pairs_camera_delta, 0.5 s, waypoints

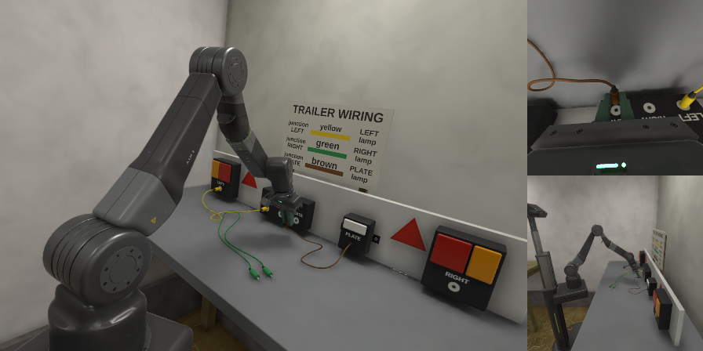R 89 166 972, 16 84 52, -75 -24 62, 14. Base. Camera 436, 12 -97 -23

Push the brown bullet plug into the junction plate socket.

position x=+16 y=-2 z=+17 grip=-14 | base forward=+0 left=+0 turn_left=+0.0
